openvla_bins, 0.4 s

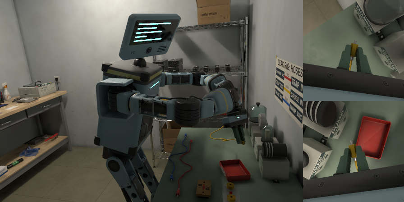R 416 184 1069, 23 97 -11, -90 17 -39, 14. L 510 90 1387, 43 79 43, 48 20 -85, 14. Base. Camera 1473, -9 -96 -26

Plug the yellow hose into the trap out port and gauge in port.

131 131 132 127 117 125 0 129 133 125 129 138 131 1 128 128 128
